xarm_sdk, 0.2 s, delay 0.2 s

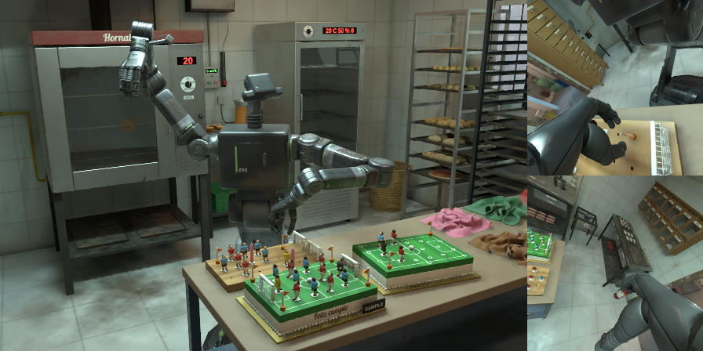R 377 -335 590, 0 0 -100, 100 0 0, 96, tips 15 -12 123, 21 106 124, 4 106 125, -13 107 122, -28 104 102. L 351 143 100, 7 -2 -100, 37 93 0, 31, tips 15 -23 124, 23 -70 125, 6 -70 125, -10 -40 66, -21 -39 60. Base. Camera 1995 283 756, -96 -12 -26, -12 99 -1
right.set_servo_cartesian([376.5, -335.1, 590.5, -179.9, 0.1, 89.9])
right.set_gripper_position(850)
right.move_thumb(14.9, -12.0, 123.1)
right.move_index(21.1, 105.6, 124.2)
right.move_middle(3.9, 106.3, 125.3)
right.move_ring(-12.5, 106.7, 121.6)
right.move_little(-28.2, 104.3, 102.2)
left.set_servo_cartesian([350.7, 143.4, 99.5, 179.9, 4.0, 158.3])
left.set_gripper_position(279)
left.move_thumb(15.0, -23.5, 124.0)
left.move_index(23.3, -70.0, 125.2)
left.move_middle(6.5, -69.9, 125.5)
left.move_ring(-9.8, -39.9, 66.1)
left.move_little(-21.2, -39.0, 59.6)
base.move(0.0, 0.0, 0.0)

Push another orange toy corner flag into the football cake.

right.set_servo_cartesian([376.0, -334.4, 590.7, -179.9, 0.2, 89.9])
left.set_servo_cartesian([349.9, 144.3, 93.4, 179.9, 4.0, 158.2])
left.set_gripper_position(278)
left.move_thumb(15.2, -23.4, 123.9)
left.move_index(23.3, -70.0, 125.1)
left.move_middle(6.5, -69.1, 125.5)
left.move_ring(-9.9, -39.8, 66.0)
left.move_little(-21.4, -39.4, 59.2)
